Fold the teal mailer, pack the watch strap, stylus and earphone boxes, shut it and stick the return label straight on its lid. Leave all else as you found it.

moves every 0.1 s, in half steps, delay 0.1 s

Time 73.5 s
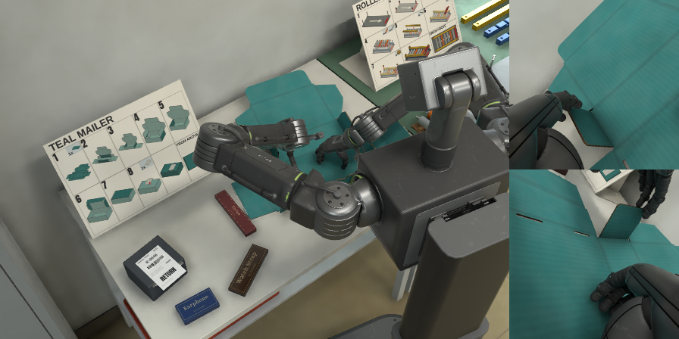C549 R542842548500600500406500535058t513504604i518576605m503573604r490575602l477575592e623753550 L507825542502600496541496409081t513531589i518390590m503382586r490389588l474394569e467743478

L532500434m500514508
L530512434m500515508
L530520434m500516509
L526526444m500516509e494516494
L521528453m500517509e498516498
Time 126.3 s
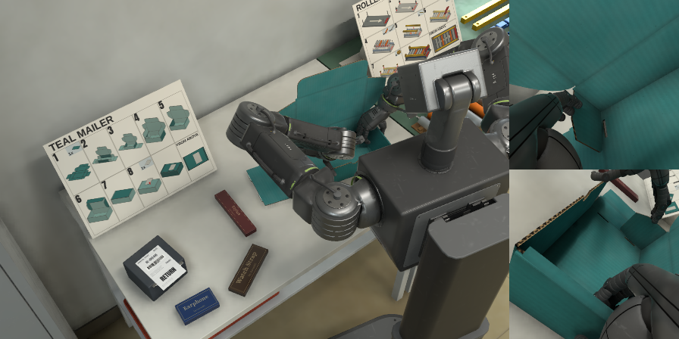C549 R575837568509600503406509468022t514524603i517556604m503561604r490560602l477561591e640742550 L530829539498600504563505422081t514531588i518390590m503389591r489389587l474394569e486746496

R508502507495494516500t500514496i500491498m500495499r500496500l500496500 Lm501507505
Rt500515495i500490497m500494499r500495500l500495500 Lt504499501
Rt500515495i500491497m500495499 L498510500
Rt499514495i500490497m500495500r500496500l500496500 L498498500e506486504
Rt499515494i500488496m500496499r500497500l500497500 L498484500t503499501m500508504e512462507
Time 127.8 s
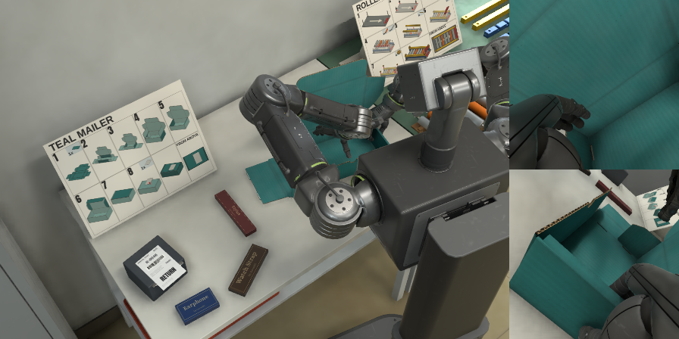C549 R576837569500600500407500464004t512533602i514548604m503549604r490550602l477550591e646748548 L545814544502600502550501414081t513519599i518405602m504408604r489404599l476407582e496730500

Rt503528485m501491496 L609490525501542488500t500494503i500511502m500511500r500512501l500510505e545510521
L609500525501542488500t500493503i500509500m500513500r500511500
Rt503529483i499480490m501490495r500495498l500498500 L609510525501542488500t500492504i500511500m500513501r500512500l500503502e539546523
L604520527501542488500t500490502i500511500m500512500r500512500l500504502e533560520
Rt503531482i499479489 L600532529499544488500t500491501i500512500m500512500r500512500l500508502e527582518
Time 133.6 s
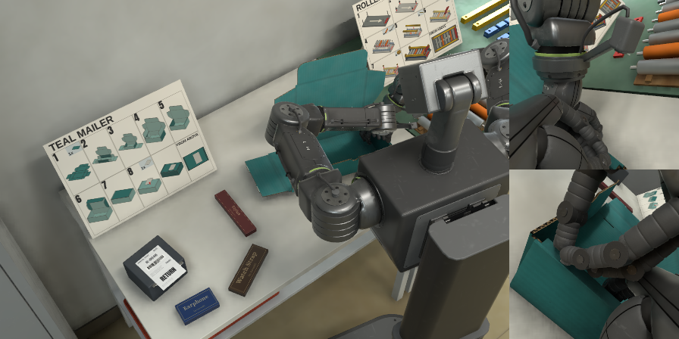C549 R576838569500600500406500465027t513519605i518558606m504559605r489559602l477561591e645749548 L582823554517599496497497400000t516465602i517456603m504453604r489449602l476447592e507756505

hold
hold
Lt498494499
Li500500501
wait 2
L496492500t498496499i500499500
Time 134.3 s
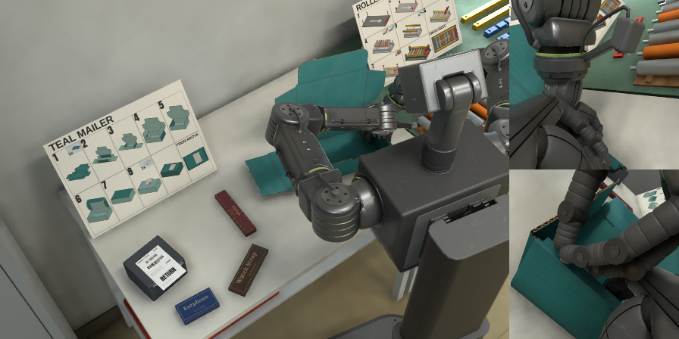C549 R576838569500600500406500465027t513519605i518558606m504559605r489559602l477561591e646749548 L582823554517599496497497400000t516465602i517457603m504452604r489449602l476447592e507756505

L492460499t498498500i500498501
L474440492t498499500i500497501m500499501
L459432481t498507502i500495501m500498501
L460450475i500496501m500498501
L471470480
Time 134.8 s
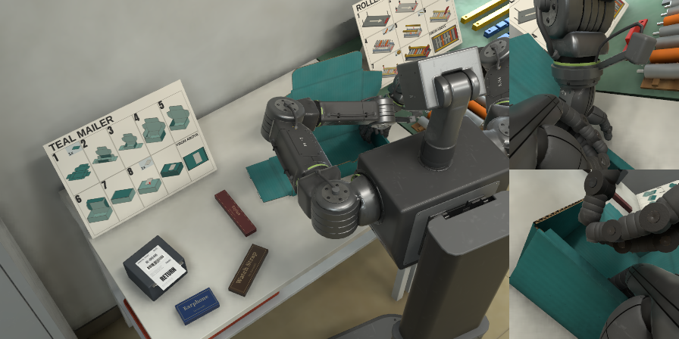C549 R577839570500600500406500465027t513519605i518558606m504559605r489559602l477561591e646749548 L579817555516599496498496400001t514466603i517453604m504451605r489449602l476447592e503752505

hold
hold
hold
hold
hold
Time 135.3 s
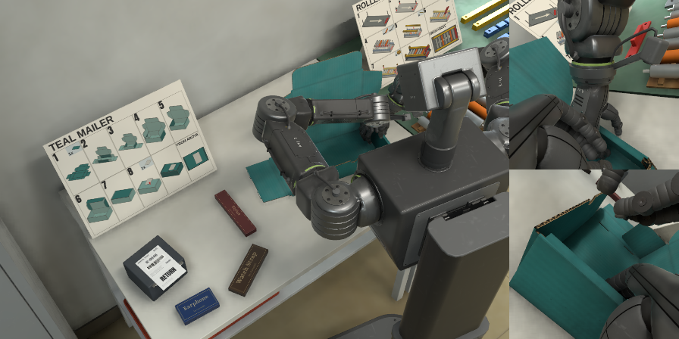C549 R577838570500600500406500465027t513519605i518558606m504559605r489559602l477561591e646749548 L576814553516599496498496400009t513471604i517450605m504450605r489449602l476447592e500750503

Lt500504501i500494501m500503498r500501500
Lt500516503i499482503m501511488r501509493l502504498
Lt500529501i497469500m501515472r502517478l506516488
Lt500533498i496469497m501508466r502516464l506520474
Lt500525496i497479496m501502473r501507466l503514464
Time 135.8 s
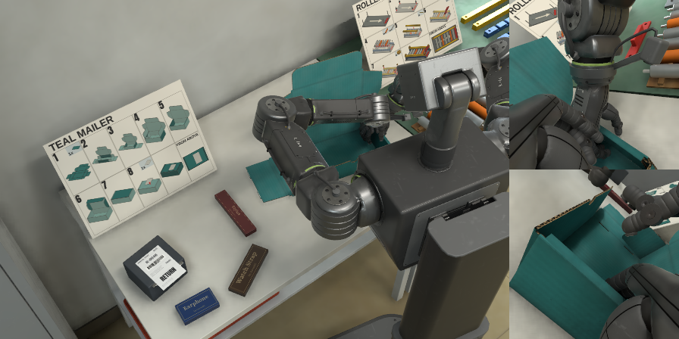C549 R577838569500600500406500465027t513519605i518558606m504559605r489559602l477561591e646749548 L576814552516599496498496400027t512486607i517432608m504462591r490460593l480454588e500750503

Lt500513497i498491497m501500487r500501479
Lm500501495
Lm500500497l500498496
Lm500499498r500500498l500499497
hold
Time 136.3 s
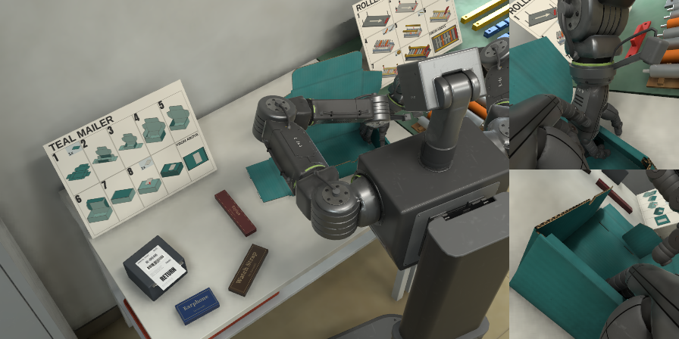C549 R577838569500600500406500465027t513519605i518558606m504559605r489559602l477561591e646749548 L576814552516599496498496400060t512510603i513412604m505464563r491468558l482467551e500750503

hold
Lr500499499
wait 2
L467494486504508500500t500495501i499504501r500499499e467486486
R498492498 L436488474510514501500t500491499i499511497e432478467
R498456502500502502500e514488497 L408486462512520501500
R498414504500506502500e531468490 L397484455514524499500t500494496i500507495
R498380506500508504500e541446487 L395488451514526499500t500495494i500504494
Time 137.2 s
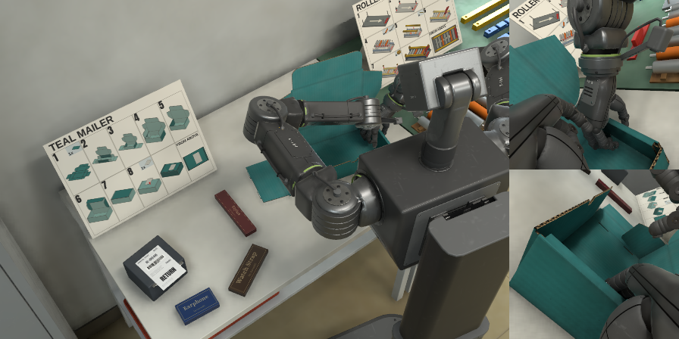C549 R577837570500600500406500465027t513519605i518558606m504559605r489559602l477561591e646748548 L569813550515599499492500400047t513502603i512422602m505463562r492466556l482467550e492747500

R500372506498508506500e537442486 L395490447514526499500t500496495i500504494
R500402504498506504500 L397494445514526499500t500494493i500504494
R500442500498504504500t500498500i500503500m500503501r500503500l500503500 L398496443514526499500t500495493i501505495
R498474498499506514500t500492500i500509500m500508501r500509500l500508500 L400502439514528499500t500495494i501505497
R496488494500510528500t500487500i500514500m500513500r500513500l500513500 L402506437514528501500t500496497i501505499
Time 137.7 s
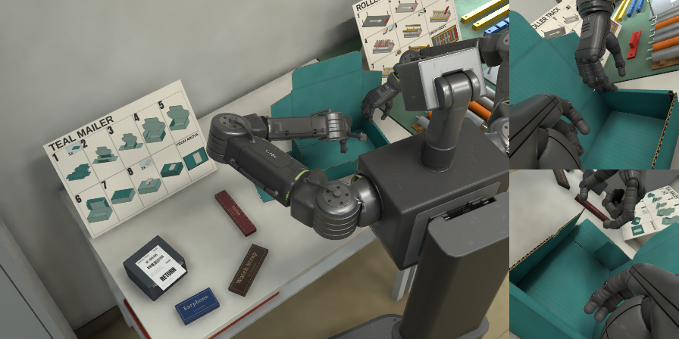C549 R576817571497600499405497469027t513519605i518559606m504559605r489560602l477562591e653739546 L549811541516598506475510404034t513493594i513429593m505463562r492466555l482467550e472745483

R497492492501514540500t500487500i499512500m500512500r500512500l500512500 L406512432516530501500t500494499i500504500
R497492492501516546500 L411514428516530501500i500505500
R497494492503518548500 L415522424518532499500t501496500i501505500
R495496492505518546500i500501500 L419528422518534499500t501496500i501505500
R495498492507520547500 L425538419520536499500i501505500
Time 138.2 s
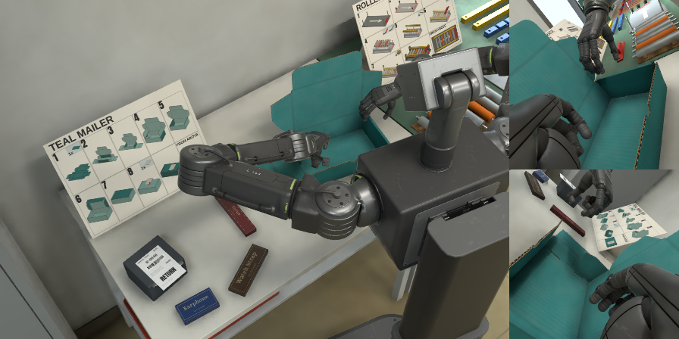C549 R574816570474596501406475477056t513505605i517574606m503574606r489574602l477576591e663746542 L531813529518597513457520412024t513486591i514437592m505463562r492466555l482467550e458745460

R493498489507520547500 L435546418520538499500i500505500
R491498487507522545500 L450558414522538499500t500498500i500505500
R489500487509526543500 L465568420520538499500t500497500i500505500
R483502485510530537500 L480576443516522497500t501496500i501505500
R479506483508536529500 L488580469512502497500t501496500i501505500
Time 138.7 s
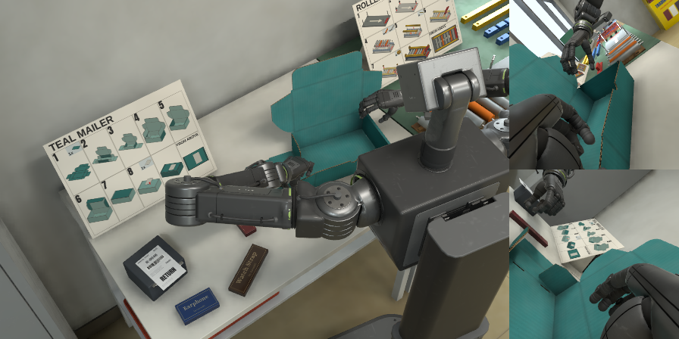C549 R571815568445583512416446489057t513504605i517574606m503574606r489574602l477576591e673762533 L518823512523594523436533431014t514481591i514445592m505463562r492466555l482467550e453749439

R473508480503538510500 L493584489508486497500t501496500i501505500
R471510480497538492500 L494580500504478496500t500496500i500505500
R469508480489534477500 L492560499502482498500t500496500i500505500
R471508482484530469500 Lt500496499i501505499
R475508486482526463500 Lt500496499i501505499
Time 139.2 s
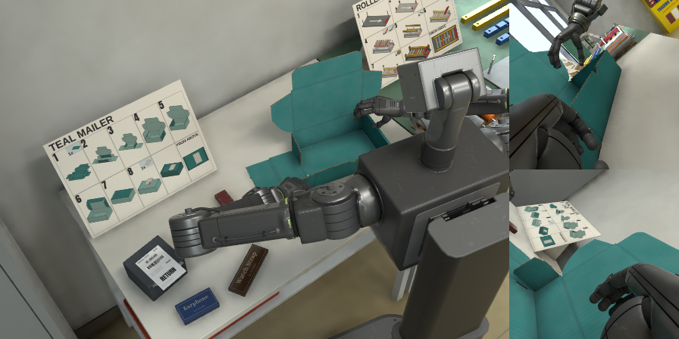C549 R567816566447581524418444506057t513504605i517574606m504574606r489574602l477576591e674767530 L517837510524593528441537429006t515476591i515452592m505463562r492466555l482467550e455764432

R481508491479522460500 Lt500496499i501504499
R483508491477518458500 Lt500496500i500503500
R484510493475518458500 Lt500496500
R484510493475516458500 Lt500496500
R486510495475516458500 Lt500495500
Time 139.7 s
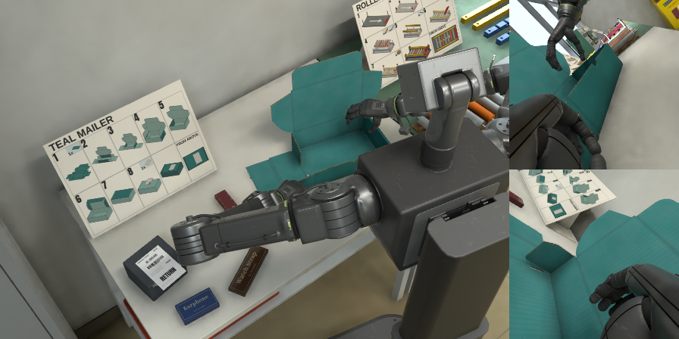C549 R562819564471594517409467526057t513504605i517574606m503574606r489574602l477576591e663752541 L517839511523593529442537427000t515470591i516458591m505464562r492466555l482467550e456767431

R486510495473516460500e410422534 Lt500495500
R486514495474516462500e414444526 Lt500495500
R488540495480512473500e435498520 Lt501497498i501504498
R494572496e459546513 Lt502490493i503511492m500500498r500500498l500500498e500500502
R498598496e471576508 Lt503482486i504518485m500500497
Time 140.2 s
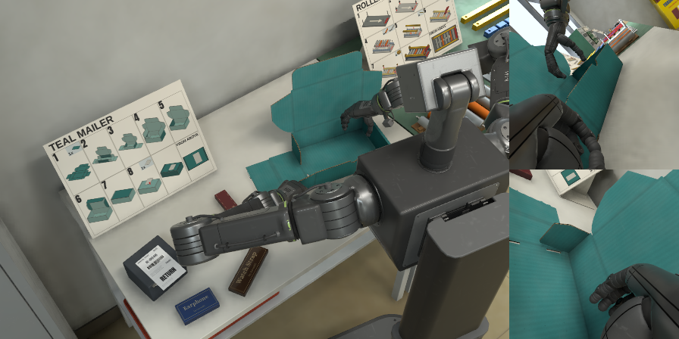C549 R560823562498600501408498539057t513504605i517574606m503574606r489574602l477576591e646742548 L516839511524593529442538427000t515466591i516457592m505463562r492466555l482467550e456767431

R502606498498500498500e480586503 Lt504477481i505521480r500500497l501500498
R502580496 Lm500500497l501499498
R502546496 Lr500500498
Lt504478482i505520481m500500497r500500498l500500498
L502500498t504479484i505519483r500500498l500500498
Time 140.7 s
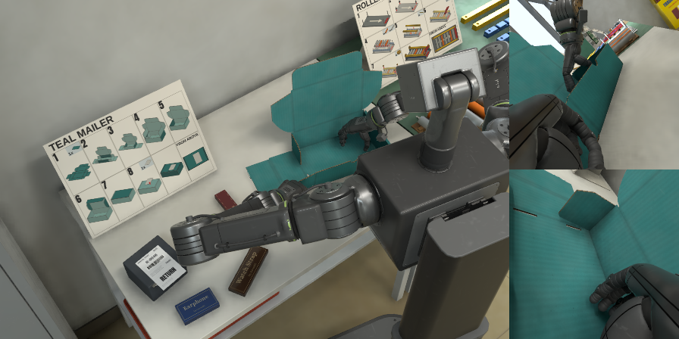C549 R560839562500600499408500539057t513504605i517574606m503574606r489574602l477576591e643753549 L517839511523593529442538427000t514465590i516458591m505463558r492466552l482466547e456767431

Lt504480485i504518484m500500497r500500498
Li504518485r500500498l500500498
Lt504481485i504517485r500499498l500499498
Lm500499499l500499499
Lt504480485
R502496496 L504498498i504518484r500499499
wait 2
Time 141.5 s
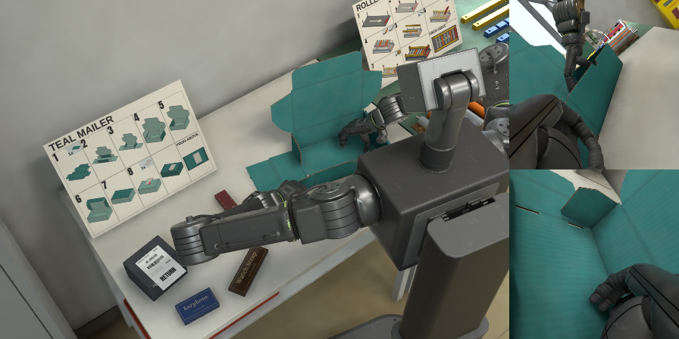C549 R560839562500600500408500539057t513504605i517574606m503574606r489574602l477576591e644753548 L517839511524593529442538427000t514465590i516458591m505462554r492465548l482465544e456767431

hold
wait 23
R500504496 L499502512502490500500
R500510496 L494504526502480500500
R500526496 L492506536500470500500
R502536498 L487504539500470502500
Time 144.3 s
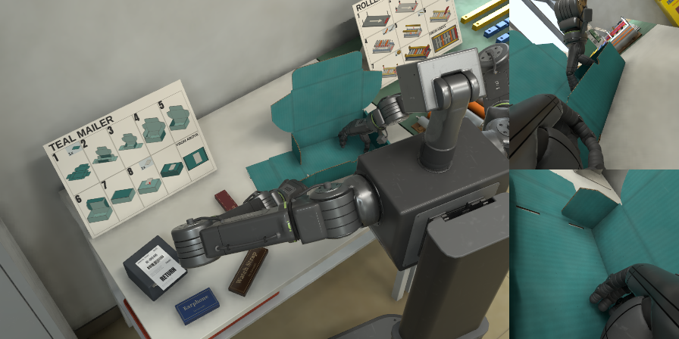C549 R560840562500600500408500539057t513504605i517574606m503574606r489574602l477576591e644754548 L517839512523593530445538426000t514465591i516458591m505462554r492465548l482465544e457770430

R502534498 L485502541500482502500
L483500545502500500500
L481498549502514500500
Rt500501500 L483496551500522500500
R504524498m500502501 L485494551500526500500
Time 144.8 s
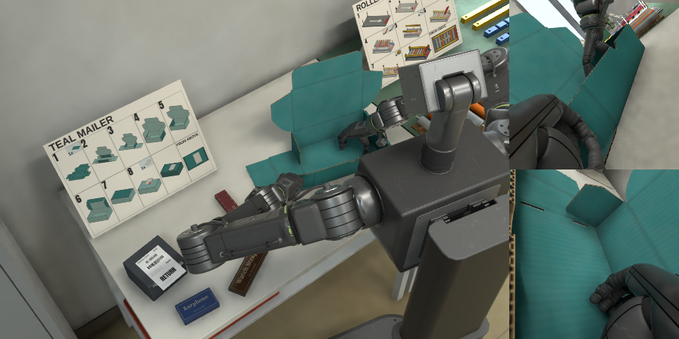C549 R560842562499600500408499539057t512504604i517574605m503573605r489574602l477576591e643756548 L514840520520592533451538421000t514465591i516458591m505462554r492465548l482465544e458774433

Ri501501500 L491494549500526502500
L495494548500528502500t504481485
Rm501503501 L499494546498528502500
L505496546498528502500t504480485e516454589
Rt501502501 L511496545498530502500e522462586
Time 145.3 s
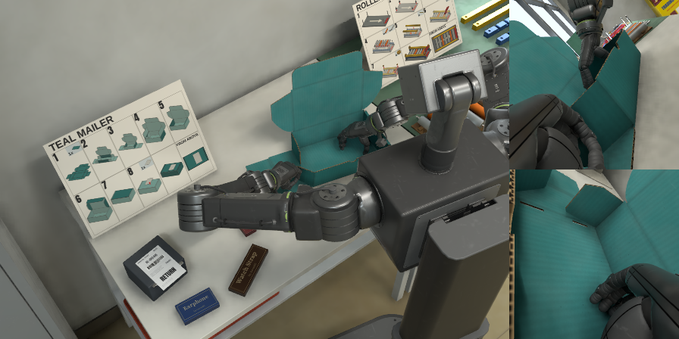C549 R560842562499600500408499539057t512503604i517574605m503573605r489574602l477576591e643756548 L513839529525592529438539431000t515465590i516458591m505462554r492465548l482465544e457762452

Ri501501500 L517496543498530502500e527472580
Rt501503501m500504501 L521496540498530502500e531472580
Ri501502500 L526498536498528500500e533478574
L530500532500528500500e534484566
L532500530500528500500e534496560
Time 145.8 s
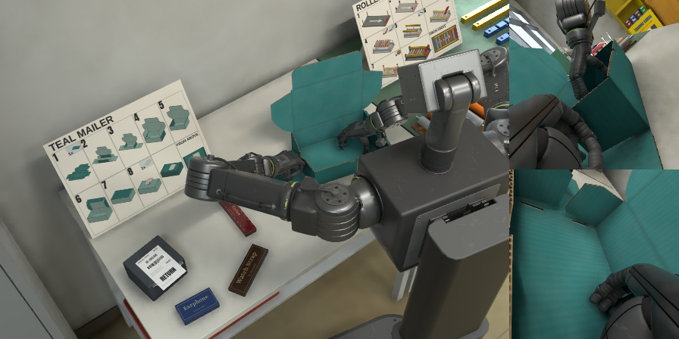C549 R560842562500600500408500540057t513504605i517574605m503573605r489574602l477576591e643756548 L516838537530593523426538445000t514465590i516458591m505462554r492465548l482465544e462756467

Rm500505502 L536502528500530500500e536502557
L546502527500534500500e540510557
L559504524500540502500e546516559
Rt501503500 L567508514500544502500e548522555
Ri501501500 L570510505498546502500e549524551
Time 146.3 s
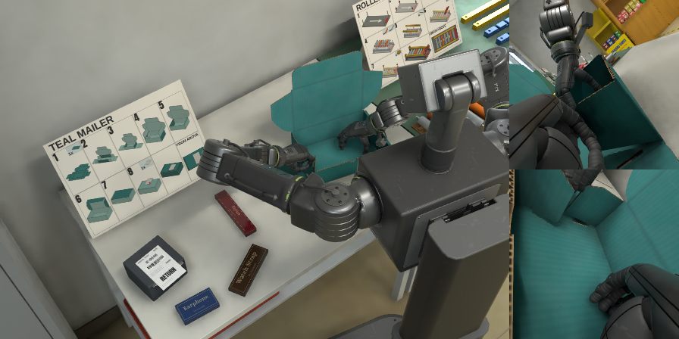C549 R560842562500600500408500539057t512504605i518574605m503573605r489574602l477576591e643756548 L525839542535592516415538464000t514465591i516458591m505462554r492465548l482465544e471757481

L564510496498544500500
Rm500506502 L559512488500540500500
L549510479500538500500
L542510477500534500500
Rt501504500 L527506482500524500500
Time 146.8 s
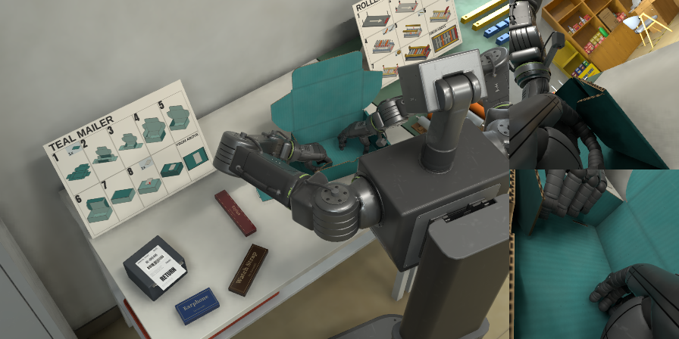C549 R560842562500600500408499539058t513504604i518575605m503574605r489574602l477576591e643756548 L536840541537593506408538487000t514465590i516458591m505462554r492465548l482465544e478760487

L513502491500512500500e506508502
Ri499500500 L477490509500492500500e483502483
Rm500506502 L445478520500474500500
Ri499499500 L413464514500462500500
Rm500506502 L396458495500456500500
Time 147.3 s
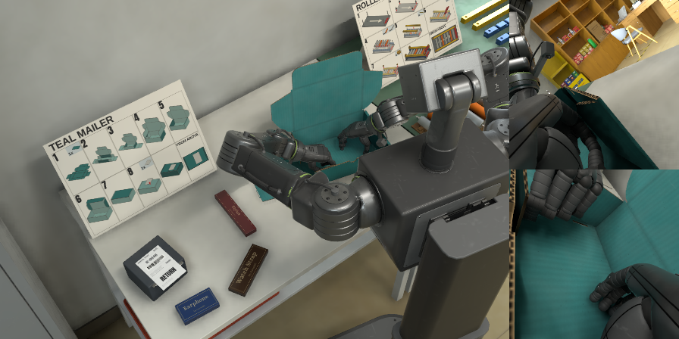C549 R560842562499600501408499539058t513504604i518575605m503574605r489574602l477576591e643756548 L536840540538593504408538492000t514465590i516458591m505462554r492465548l482465544e478761487

Rt500504501 L400462465500454500500
L407470446500454502500
Rm501507502 L401476449496460506500t502488492i502510491m500500501r500500501l500500501
Rt501504501i500499501 L386478464493468512500t500503498i499494498m500500505r500501503l501501503e451466419
Rm501507503 L371486483489472519500t499515501i497482500r500502507l501502505e466472438
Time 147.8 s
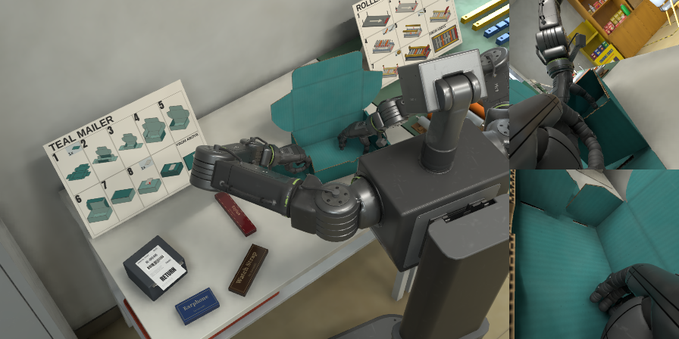C549 R560842562500600501408500539057t512504604i518575605m503574605r489574602l477576591e643756548 L515833534533593515414536463000t514465590i516458591m505462555r492465548l482465544e461752467

Ri500498501 L364498497486474523500t499517501i497482501m500500505r500501506e477480452
Ri500498500 L365520511484472527500m500500502l500501503e489494477
Rt500505500i500500499m500501501 L374538520484472529500t500506500m500501503e498510496
Rt501512500i500497500m500498500 L411536518487478521500r500500501l500500501e502516502
Rt501520498i500493500m500496499 L449524513e502512502
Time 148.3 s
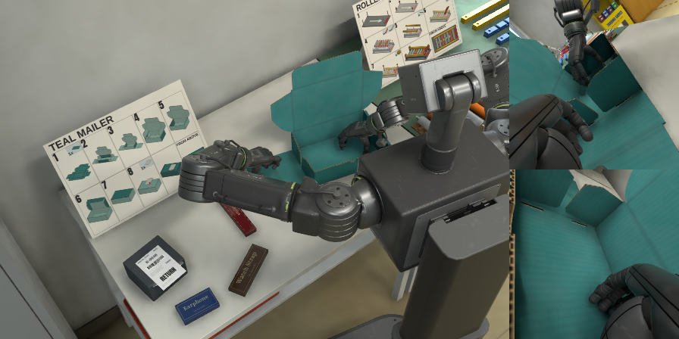C549 R560842562499600501408499539057t512504605i518573606m503573605r489574602l477576591e643756548 L492834533518598512418521447018t514481591i514440591m505463560r492466555l482468549e459751461

Rt501518499i500494500 Le502504504
Rt501514499i500496500m500498500 L494504504500498504500
Rt501509500i500496500
Rt501507500i500496500m500502500
Rt501504500i500497500 L500506502500500502500
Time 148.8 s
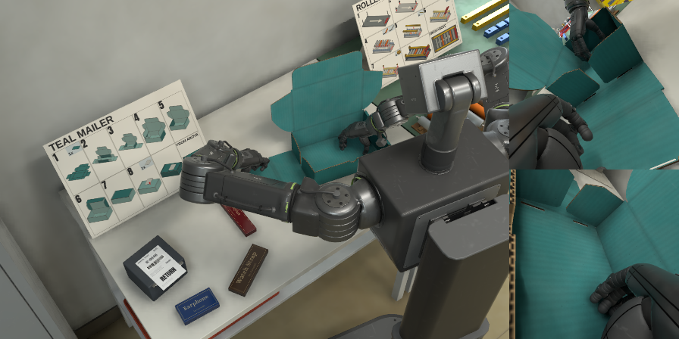C549 R560842561500600500408500539055t512505604i517574605m503570604r489574602l477576591e643756548 L485837535511599509420515442018t514482591i514439591m505464562r492466555l482467550e459752462

Ri500498501m500503501 L498532506495502508500
Rt501503501 L493560510493504516500
Ri501499501m500503501 L493564510493504514500
Rt501502501 L497550508
Rt501502500 L504526506500502498500
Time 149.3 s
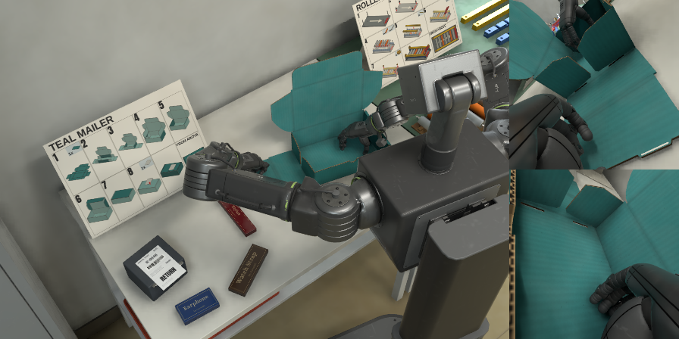C549 R560842562499600500408499539055t512504604i517573606m503571605r489574602l477576591e643756548 L484843536506600506419509443018t514482591i514439591m505464562r492466555l482467550e461755466

L508508505505502486500
L512502505510500475500i500499501
L512500505514500463500
L510496505517500457500
L506492502517500457500t501501501
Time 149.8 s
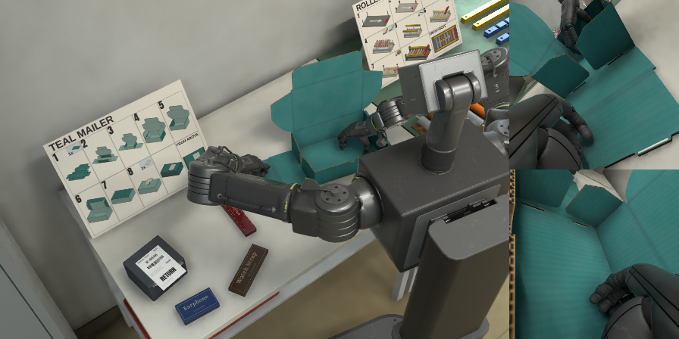C549 R560842562499600500408499539056t512504604i517574606m503572605r489574602l477576591e643756548 L485845537515598509419518444018t513482590i514439592m505464562r492466555l482467550e462760465

L506490502512500467500
Rt501502501 L508488503i500503500
L510482505i500505500
Ri500501500 L512472505t501499499
L516458507i501505500
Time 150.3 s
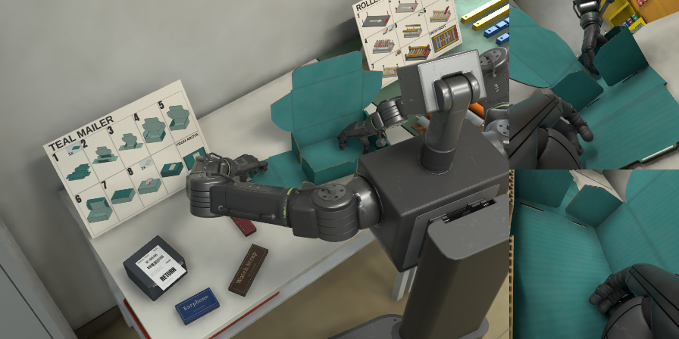C549 R559842562499600500408499539056t512503604i517572606m503572605r489574602l477576591e643756548 L486843537533593516424536446019t513484592i514441592m505464562r492466555l482467550e462767463

L522448507i500501500
R506524498500500498500 L531442512t501494498i500502499r500500499
L533444512t501493498i500502498m500500499l500500499
L518460507t501495498i500500499
L496484500t501498500i499496501m499500500l500499500
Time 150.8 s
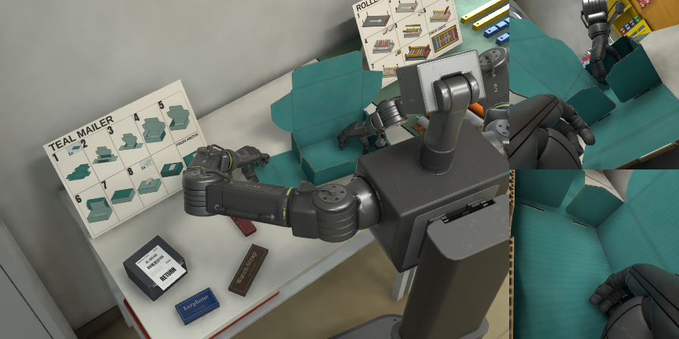C549 R559842562500600501408499539056t511503604i517573605m503572605r489574602l477576591e643756548 L489833538534593516425537446015t513482590i515446590m505464561r492466555l482467549e459760460

L478514493500500500500t501501500i499493501m500500501r500500501l500500501
L473540490500500502500t500502501
L473556490500500504500
L478564493498500506500
L488558495497500510500
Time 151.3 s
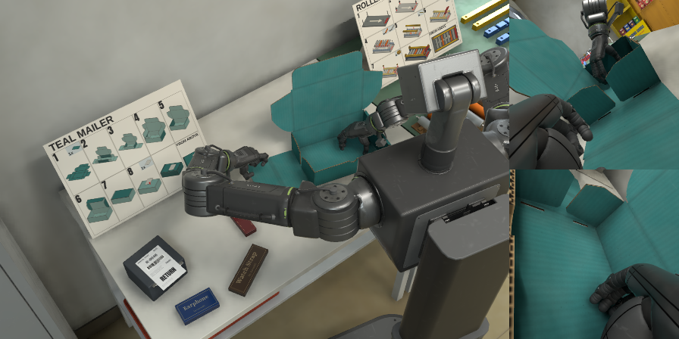C549 R560842562500600500408500539056t512504605i517573605m503573605r489574602l477576591e643756548 L486837537533593516424537446018t513482591i514439591m505464562r492466555l482467550e460764461

L500548500497500510500
L512530505498498506500
L519516509500498498500
L521496509502500494500
L519484509503500492500
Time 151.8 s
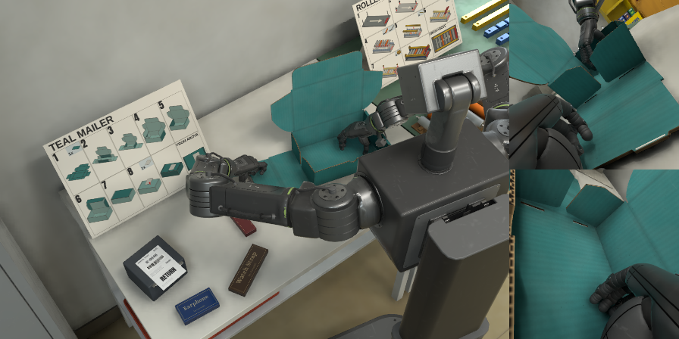C549 R559842561500600500408500539056t512504605i517573605m503573605r489574602l477576591e643756548 L486844537530594515423533445019t513483591i514439591m505464562r492466555l482467550e462766462

L520470507t501499499
L521458509
L531444512500500502500t502498499
L543434517498500506500t502497499
L557424522495500514500
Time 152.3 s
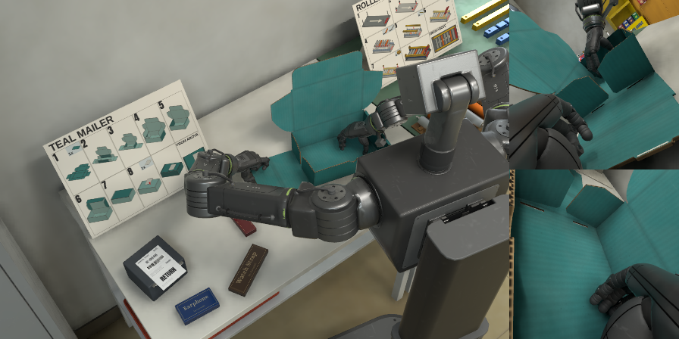C549 R559842562500600501408499539056t511503605i517572605m503572605r489574602l477576591e643756548 L488839538532593516424536445020t513484590i514439591m505464562r492466555l482467550e461763461

L563416524493500518500t501498500e495410518
L572416529491500521500
L582420532490500523500
L590428534490500523500
L596438536490500523500
